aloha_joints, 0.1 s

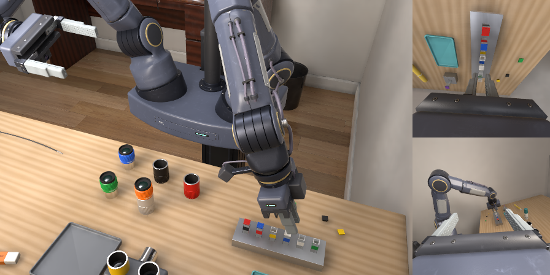R joints 5 24 3 87 63 90 83, 460 -65 354, -14 99 -7, 97 12 -23, 110. L joints -36 46 -69 97 2 48 76, 459 388 86, -4 38 -92, -99 -10 0, 17. Torso joints 445. Camera 933 425 662, -70 -33 -63, -42 91 0
[-0.626, 0.802, -1.197, 1.700, 0.031, 0.831, 1.327, 0.16, 0.084, 0.424, 0.057, 1.524, 1.096, 1.569, 1.443, 1.00, 0.445]

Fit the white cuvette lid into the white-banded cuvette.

[-0.603, 0.821, -1.177, 1.715, 0.043, 0.793, 1.328, 0.16, 0.084, 0.424, 0.057, 1.525, 1.096, 1.569, 1.443, 1.00, 0.445]
